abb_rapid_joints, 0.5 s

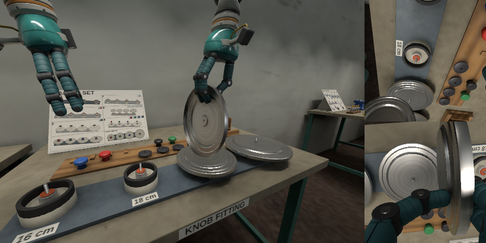R joints 133 74 -120 100 123 -71 -51, 470 -253 243, 0 8 -100, 1 100 8, 0, tips 0 17 130, 12 31 148, -12 32 148. L joints 100 44 -65 78 -80 90 64, 541 60 235, 1 -20 -98, 99 13 -1, 126, tips 0 75 145, 12 -74 147, -12 -74 147. Torso joints 469. Base. Head -24 14. Camera 193 -37 261, 89 -39 -24, -40 -92 0
T_ROB_R: MoveAbsJ [133.4,73.7,-119.8,100.4,123.4,-70.8,-51.1], vmax, fine, tool0;
T_ROB_R: g_MoveTo 0.0;
T_ROB_R: Set_thumb [0.0,16.7,129.6];
T_ROB_R: Set_index [11.5,31.2,147.9];
T_ROB_R: Set_middle [-11.5,32.0,148.1];
T_ROB_L: MoveAbsJ [100.4,43.9,-65.1,77.7,-80.4,89.8,64.0], vmax, fine, tool0;
T_ROB_L: g_MoveTo 126.1;
T_ROB_L: Set_thumb [0.0,74.9,145.4];
T_ROB_L: Set_index [11.5,-73.7,146.9];
T_ROB_L: Set_middle [-11.5,-74.2,146.7];
Set_torso [468.5];
Set_base [0.0,0.0,0.0];
Set_head [-23.8,13.8];

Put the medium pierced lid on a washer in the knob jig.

T_ROB_R: MoveAbsJ [133.3,73.8,-119.7,100.2,123.5,-70.8,-51.3], vmax, fine, tool0;
T_ROB_R: Set_thumb [0.0,29.1,115.2];
T_ROB_R: Set_index [11.5,15.1,144.4];
T_ROB_R: Set_middle [-11.5,16.6,145.2];
T_ROB_L: MoveAbsJ [100.4,43.7,-65.1,77.4,-80.5,89.9,63.9], vmax, fine, tool0;
T_ROB_L: Set_thumb [0.0,75.4,145.5];
T_ROB_L: Set_index [11.5,-73.6,147.0];
T_ROB_L: Set_middle [-11.5,-73.9,146.4];
Set_base [-26.4,45.5,0.1];
Set_head [-23.7,13.8];
